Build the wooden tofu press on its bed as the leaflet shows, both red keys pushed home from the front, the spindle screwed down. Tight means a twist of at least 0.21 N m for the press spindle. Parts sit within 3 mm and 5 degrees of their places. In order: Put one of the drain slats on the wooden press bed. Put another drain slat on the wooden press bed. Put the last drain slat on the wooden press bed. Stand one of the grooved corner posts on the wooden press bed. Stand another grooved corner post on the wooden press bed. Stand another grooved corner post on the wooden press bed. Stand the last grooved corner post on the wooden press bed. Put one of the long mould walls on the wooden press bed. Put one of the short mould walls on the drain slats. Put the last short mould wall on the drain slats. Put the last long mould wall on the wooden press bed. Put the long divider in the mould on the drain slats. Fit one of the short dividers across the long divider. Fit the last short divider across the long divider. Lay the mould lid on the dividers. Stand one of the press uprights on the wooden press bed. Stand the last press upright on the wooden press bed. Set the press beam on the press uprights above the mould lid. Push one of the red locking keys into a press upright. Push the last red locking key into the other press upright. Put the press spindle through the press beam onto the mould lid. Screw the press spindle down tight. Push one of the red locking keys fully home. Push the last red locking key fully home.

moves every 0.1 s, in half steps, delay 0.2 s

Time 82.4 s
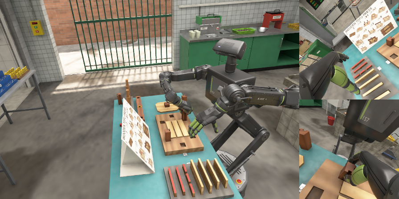C529 R551697548502597523599496511023t514528624i524565625m506565625r490543556l478542551e520651604 L552641427500600500600500503096t515512623i521394624m504394625r487393622l472396602e649608435

Rt500499500i500501500m500501500
Rt500497500i500504500m500503500
Rt500495500i500505500m500505500
Rt501489500i500511500m500512500r500498504l500499504
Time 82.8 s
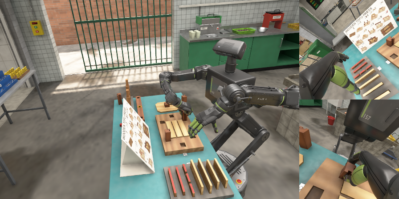C529 R551699548501597523599496511026t514526624i524567625m506567626r490543556l478542551e520652604 L552641427500600500600500503096t515512623i521394624m504394625r487393622l472396602e649608435

Rt502488500i500509500m500509500r500499504l500499503
Rt502489500i500506500r500498507l501498506
Rt501498500l500500503
Rt500502501r500500504l500500503
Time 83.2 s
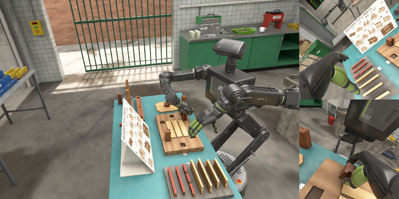C529 R551699548501597523599496511047t515515624i524577625m506577626r490541559l478540554e520652604 L552641427500600500600500503096t515512623i521394624m504394625r487393622l472396602e649608435

Rr500500502l500500502
Rt500502500r500500502
Rr500500502
Rr500500502l501500501
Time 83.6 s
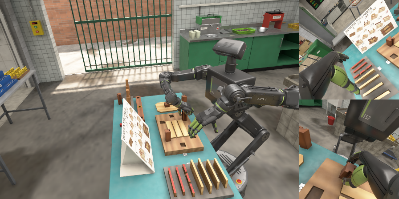C529 R551699548501597523599496511047t515515625i524578625m506577626r490541564l478540557e520652604 L552641427500600500600500503096t515512623i521394624m504394625r487393622l472396602e649608435

hold
R501494501
R501474501l500499501
R500450503
R496436504500502500500
R489434509499508501500
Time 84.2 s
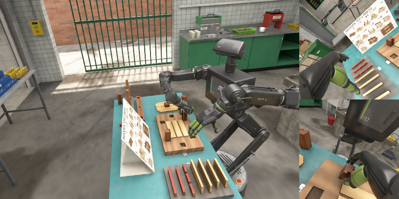C529 R551697548501597523599496511046t515516624i524578625m506577626r490540566l479539559e520651604 L552641427500600500600500503096t515512623i521394624m504394625r487393622l472396602e649608435

R466440520493524505500e500462545 Le500502500
R440446535489538506500
R422450543488548508500
R418452545488552508500
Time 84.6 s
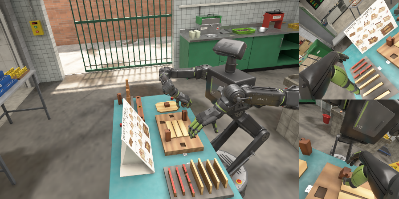C529 R546682551501598520600499499046t515516624i524578625m506577626r490540566l478539560e520644609 L552641427500600500600500503096t515512623i521394624m504394625r487393622l472396602e649609435

R418452545488554511500
R418452545488554511500e524476578
R419452543486552509500
R418450545485552511500
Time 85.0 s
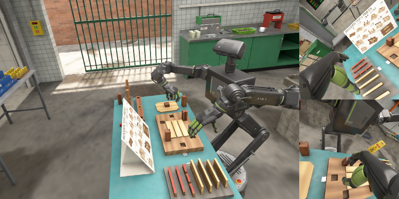C529 R528672560501600509592503461047t515516624i524578625m506577626r490540566l478539560e523640629 L552641428500600500600500503096t515512623i521394624m504394625r487393622l472396602e649609435

R418452545487552512500
R418454545488552511500
R418454545488554511500
R418456545489554512500
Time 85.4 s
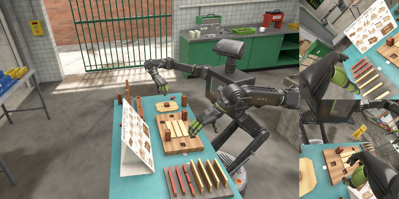C529 R509662568495600500570503428047t515516624i524578625m506577626r490540566l478539560e529636642 L552641428500600500600500503096t515512623i521394624m504394625r487393622l472396602e649609435

R419462546491554513500e520488531
R418468547492554515500e520488529
R417474549495554514500e517488520
R417482549498552514500
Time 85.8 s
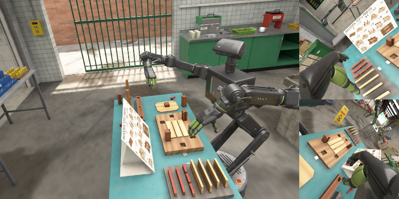C529 R493654577488599496540501408047t515516624i524578625m506577626r490540566l478539560e533634650 L552641428500600500600500503096t515512623i521394624m504394625r487393622l472396602e649609435

R418488550501552517500
R418492550504554517500
R417498552504554517500
R417500552507552517500
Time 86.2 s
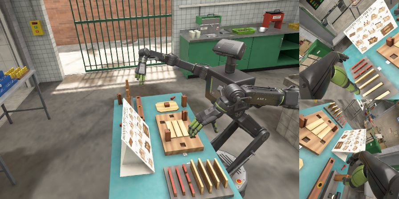C529 R472650589475597502495501400047t515516624i524578625m506577626r490540566l478539560e536633653 L552641428500600500600500503096t515512623i521394624m504394625r487393622l472396602e649609435

R415500553507554517500
R415500550507554517500e494486486
R417504552507554517500
R419506552509552516500
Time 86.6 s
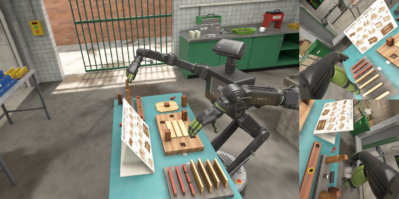C529 R455650600469594515461502408047t515516624i524578625m506577626r490540566l478539560e535632652 L552641428500600500600500503096t515512623i521394624m504394625r487393622l472396602e649609435

R421514556511554515500
R427520558511554515500
R433528564513554512500
R437538565513552509500
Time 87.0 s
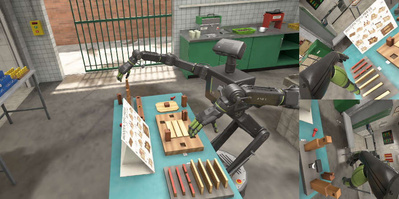C529 R435652614470589535424500435047t515516624i524578625m506577626r490540566l478539560e532629646 L552641428500600500600500503096t515512623i521394624m504394625r487393622l472396602e649609435

R445554559512546508500
R456572549513540506500
R476592527509524505500e484532470
R493604507
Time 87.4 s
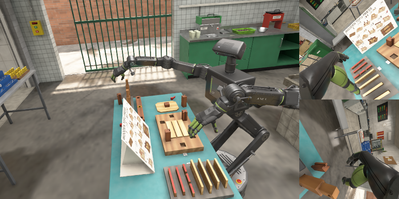C529 R423662628482584551406500467047t515516624i524578625m506577626r490540566l478539560e526631635 L552641428500600500600500503096t515512623i521394624m504394625r487393622l472396602e649609435

R501596501
R503576500
R503552500
R504530498
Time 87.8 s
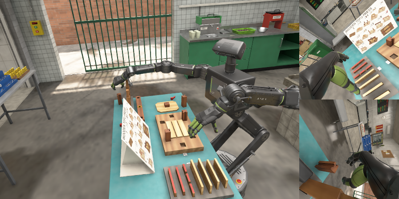C529 R420682631484582555404499473047t515516624i524578625m506577626r490540566l478539560e524639633 L552641428500600500600500503096t515512623i521394624m504394625r487393622l472396602e649609435

R504512498
R503502500
hold
hold
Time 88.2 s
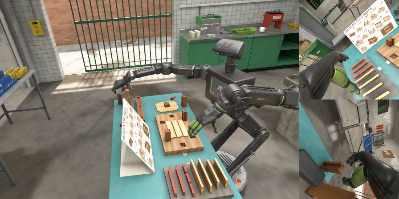C529 R421688630484582555404499473047t515516624i524578625m506577626r490540566l478539560e524643633 L552641428500600500600500503096t515512623i521394624m504394625r487393622l472396602e649609435

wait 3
R504498498
hold
hold
R501496501
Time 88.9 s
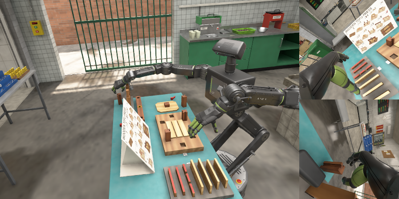C529 R421688630484582555404499473047t515516624i524578625m506577626r490540566l478539560e524643633 L552641428500600500600500503096t515512623i521394624m504394625r487393622l472396602e649609435

hold
R500508500
R499528499501500499500
R499544499
R500550500500498500500
R501542501t500505500i500495500m500494500
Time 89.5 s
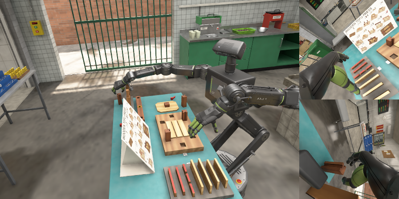C529 R420691630484582555404499473047t515516624i524578625m506577626r490540566l478539560e524644632 L552641428500600500600500503096t515512623i521394624m504394625r487393622l472396602e649609435

R503530503
R503516500i500495500m500494500
R503506500t500504500i500495500m500494500
Ri500495500m500494500
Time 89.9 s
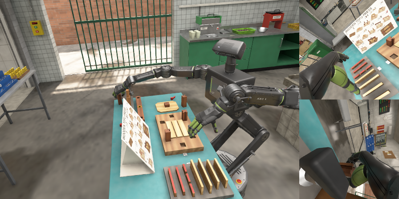C529 R420700630484582555404500472039t515519624i524574625m506573626r490540566l478539560e524649631 L552641428500600500600500503096t515512623i521394624m504394625r487393622l472396602e649609435

Rt500503500i500495500m500494499
Rt500499500i500495500m500500499
Rt500503500i499499500m500497499
Rt500511498i499496499m500494498r500500498l500501498
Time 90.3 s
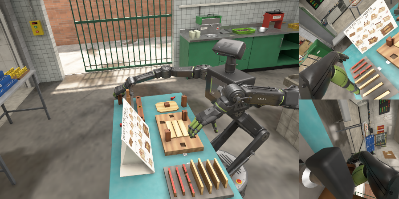C529 R420701630484582555404500472032t515522624i524569625m506568626r490540566l478539560e524649631 L552641428500600500600500503096t515512623i521394624m504394625r487393622l472396602e649609435

R501482501t501520495i499494498m500491497r500500497l501500497
R501456501t502521495i499492498m499490497l501501497
R501430501t501521495i499491498m499488497r500500497l501501497
R503414500t501520495m499488496r500500497e500456500
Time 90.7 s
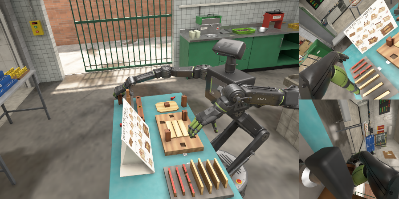C529 R420700630484582555404500472029t515523624i524567625m507567625r490540565l478539558e524649631 L552641428500600500600500503096t515512623i521394624m504394625r487393622l472396602e649609435

R503406500l500500498
R503406500r500500497l500500498
R503406500
R503406500r500501497l500501498
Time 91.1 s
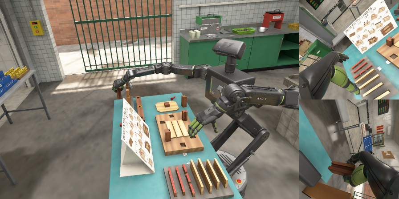C529 R420684630484582555404499472028t516524624i523566625m506567626r490540561l479540555e524640632 L552641428500600500600500503096t515512623i521394624m504394625r487393622l472396602e649609435

R508410494500498500500
R519416485500494500500
R534438471500488500500t500520495r500501498l500501498
R553470456500480500500
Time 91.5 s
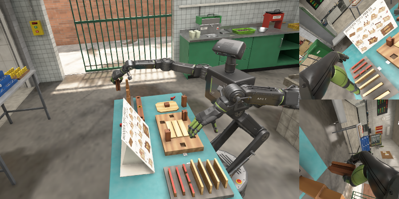C529 R420666630483582555404499472028t516524624i523566625m506567626r490541559l479541553e524633630 L552641428500600500600500503096t515512623i521394624m504394625r487393622l472396602e649609435

R567492442500474500500e530496569
R577498432500468500500i500493498r499501499e534494565
R589500418499464499500
R597500412500462497500
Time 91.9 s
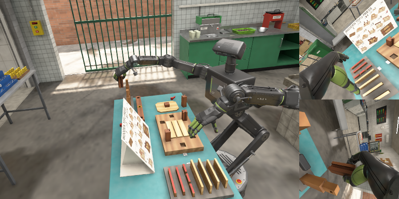C529 R430656620475582552409499459028t515523624i523566625m506567626r490542556l478542551e529629641 L552641428500600500600500503096t515512623i521394624m504394625r487393622l472396602e649609435

R597498412500460497500
R595500414499460499500
R595500414499462499500
R595502411500460497500e509496511
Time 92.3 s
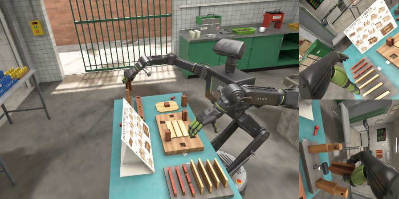C529 R449655602462581544424500435028t515523624i524566625m506567626r490543556l478542551e535630652 L552641428500600500600500503096t515512623i521394624m504394625r487393622l472396602e649609435

R594504412500460497500e504494504
R595510414499460499500e501498501
R595520414499460499500e497502497
R591530415499458499500e492504491
